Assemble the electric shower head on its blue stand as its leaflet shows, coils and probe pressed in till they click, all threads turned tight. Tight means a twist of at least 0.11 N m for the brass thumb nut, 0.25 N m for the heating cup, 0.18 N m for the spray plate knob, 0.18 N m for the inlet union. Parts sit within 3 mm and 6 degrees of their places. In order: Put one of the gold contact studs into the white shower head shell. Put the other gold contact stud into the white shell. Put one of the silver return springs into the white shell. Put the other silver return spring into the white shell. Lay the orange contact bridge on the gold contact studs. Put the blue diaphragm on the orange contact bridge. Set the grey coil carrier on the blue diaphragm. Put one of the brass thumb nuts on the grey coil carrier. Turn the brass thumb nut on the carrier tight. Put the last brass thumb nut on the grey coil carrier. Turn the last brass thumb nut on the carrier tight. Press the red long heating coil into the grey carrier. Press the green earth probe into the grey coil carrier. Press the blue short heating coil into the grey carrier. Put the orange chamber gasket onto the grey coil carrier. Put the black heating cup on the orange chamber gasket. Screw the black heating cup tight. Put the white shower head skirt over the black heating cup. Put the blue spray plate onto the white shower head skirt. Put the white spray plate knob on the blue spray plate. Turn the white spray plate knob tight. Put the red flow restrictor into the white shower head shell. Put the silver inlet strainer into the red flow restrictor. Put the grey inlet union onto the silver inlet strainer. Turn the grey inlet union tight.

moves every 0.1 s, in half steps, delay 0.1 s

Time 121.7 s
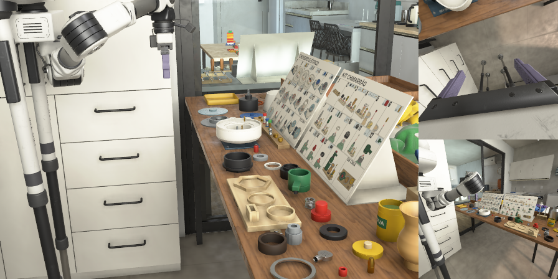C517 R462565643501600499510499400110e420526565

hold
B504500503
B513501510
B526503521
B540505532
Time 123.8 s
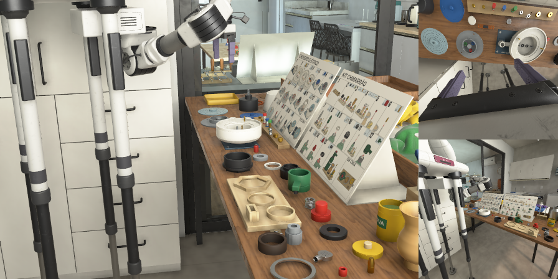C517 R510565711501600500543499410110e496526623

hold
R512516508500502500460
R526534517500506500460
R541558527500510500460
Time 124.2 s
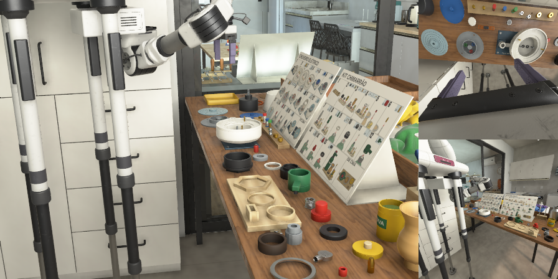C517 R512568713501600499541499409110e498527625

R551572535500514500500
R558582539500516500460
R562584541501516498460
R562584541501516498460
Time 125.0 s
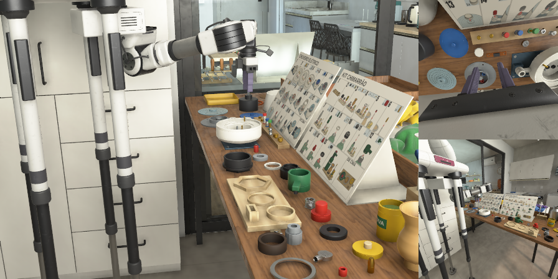C517 R536601729500600499521499402026e514540641

R557586537500514500500
R541580527500510500500
R524570517501506498500
R509548505
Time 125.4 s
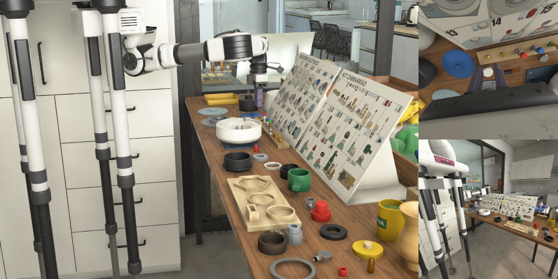C517 R545617734500600500514500401025e519549648

R504528501
R502510501
hold
hold
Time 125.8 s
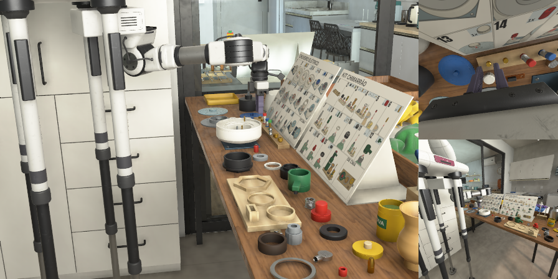C517 R545621735501600500513500401025e519550648

R500500500
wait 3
R503514499
R503528497
R503532499
R502524501
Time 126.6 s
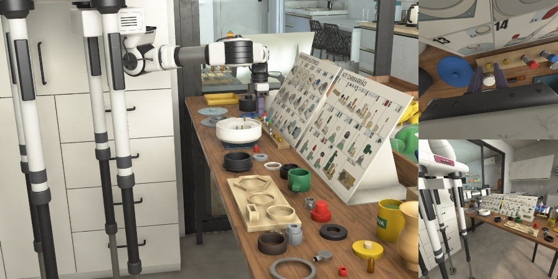C517 R545624734501600500513500401025e520553648

R500512500
hold
hold
R500500500501502498476
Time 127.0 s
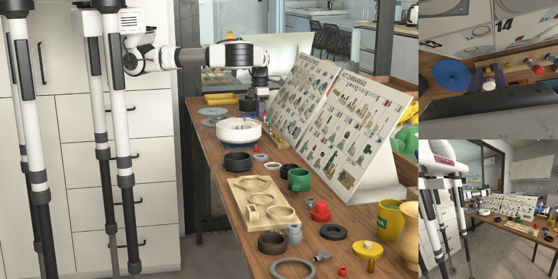C517 R546627734501600500513500401025e520553648

hold
R500500500500500500500
hold
hold
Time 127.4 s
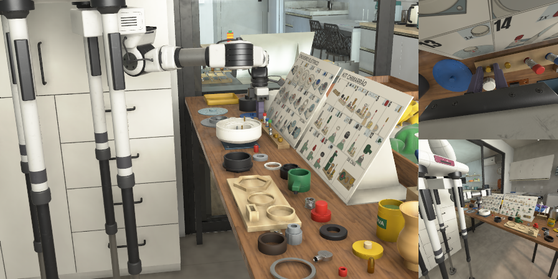C517 R546627734501600500513500401012e520553648

hold
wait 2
R501484498
R498468493500504500500
R488458473500514500500
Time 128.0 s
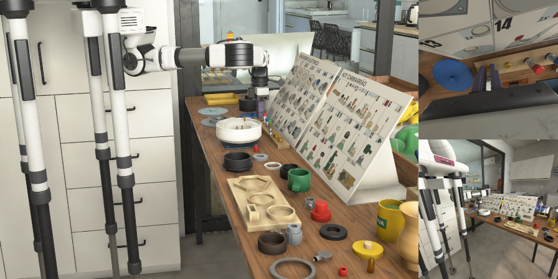C517 R546625734501600500513500401011e519552648

R478460448500524500500
R472464429500532500500
R469470424499536502500
R467474423499536502500
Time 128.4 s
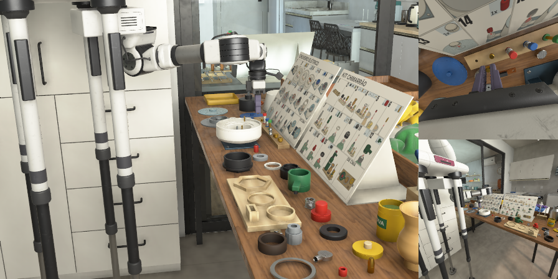C517 R541617723502600500495500400011e512546635

R468476421500536500500
R468474421502538501500
R468474421502538501500
R468474421499538502500
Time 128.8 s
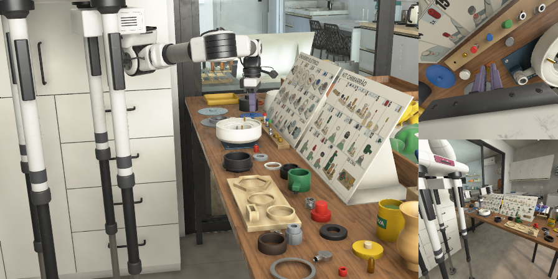C517 R535612707502600501469501405011e500542620

R468476421499536502500
R470476422499536502500
R470478422500536500500
R468484421500538500500
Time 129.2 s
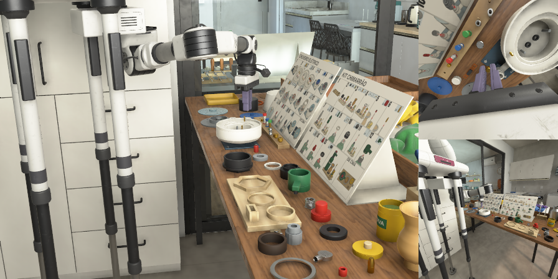C517 R528606689501600500443501418011e484538609

R467494423500538500500
R467508423499536502500
R470522428499534502500
R479540450500524500500
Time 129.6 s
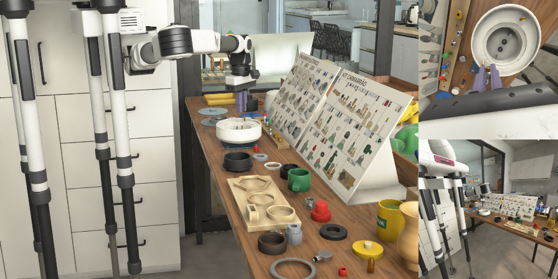C517 R522607675501600500426501433011e467538600

R491552476500512500500
R498546495
R498528499
R500510500
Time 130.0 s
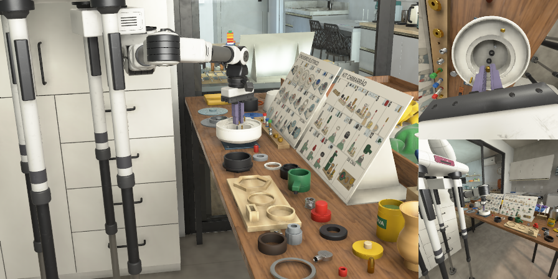C517 R520616670501600500420501439011e465542598

R500502500
hold
hold
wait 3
R501502498
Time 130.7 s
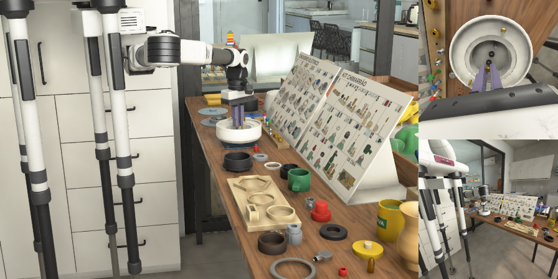C517 R520616670501600500420501439011e465542598

R499506496498500499500
R499508496497500501500
R499510497
R501510498
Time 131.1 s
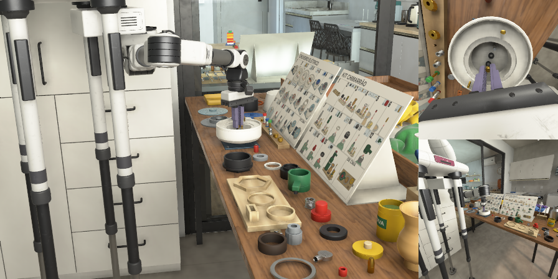C517 R520618669501600499420500439011e466542598

R500512500
R500510500
R499510502
R500510500
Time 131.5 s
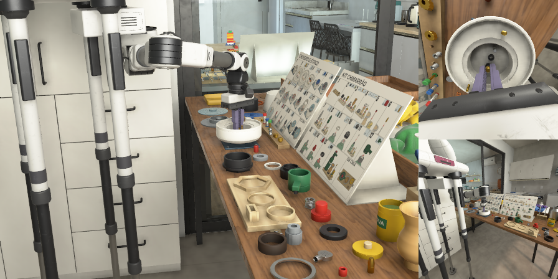C517 R520620669501600499420500439011e466543598

R500510500
R500508500
hold
hold
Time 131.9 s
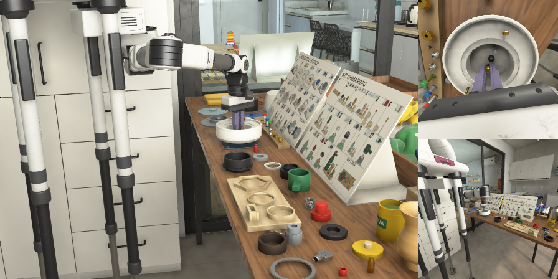C517 R520622669501600499420500439011e467544598

hold
R500500500500500500510
R500500500500500500509
hold
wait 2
